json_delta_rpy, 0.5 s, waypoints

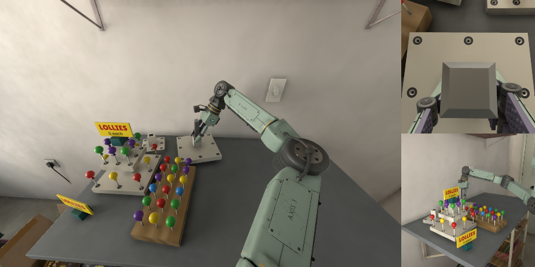R 728 265 104, -29 41 -87, 82 58 0, 37. Base. Camera 239 35 471, 77 33 -54, 39 -92 0

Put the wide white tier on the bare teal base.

{"arm": {"position": {"x": -0.9, "y": -0.6, "z": -11.5}, "grip": 0.23}, "base": {"forward": -0.3, "left": 0.0, "turn_left": 0.0}}
